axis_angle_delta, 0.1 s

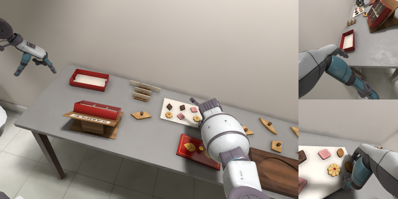R 939 -406 11, 3 -1 -100, 92 -39 3, 25, tips 24 27 133, 25 90 135, 9 54 93. L 624 500 83, -5 4 -100, -76 64 7, 106, tips 69 40 133, 33 -129 154, 8 -44 91. Base. Camera 192 -356 802, 64 27 -72, 52 -84 14

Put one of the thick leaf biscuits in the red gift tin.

right position: 0.0 0.0 0.0; gripper: 2.3; thumb: 0.0 0.3 0.0; index: 0.0 -0.3 0.0; middle: 0.0 -0.1 0.1
left thumb: 0.0 0.0 0.0; index: 0.0 0.0 0.0; middle: 0.0 0.0 0.0
base: 0.0 0.0 0.0
